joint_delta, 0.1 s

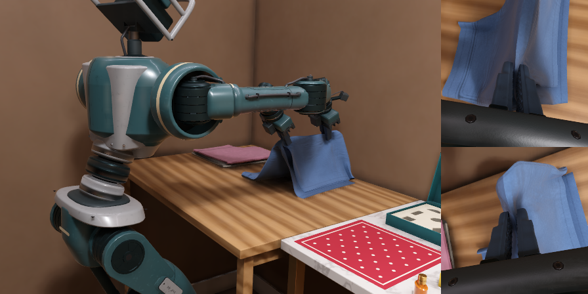R joints 91 24 -92 60 -100 59 52, 705 -147 927, 52 15 -84, -14 -95 -26, 8. L joints 75 -10 -76 79 31 -101 63, 524 -116 927, 64 8 -77, -14 -97 -21, 6. Torso joints 324. Base. Camera -562 -1023 1227, 64 73 -23, 75 -66 2

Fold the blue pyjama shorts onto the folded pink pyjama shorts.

R508496512500508499505497 L523513499516520482494498 T499
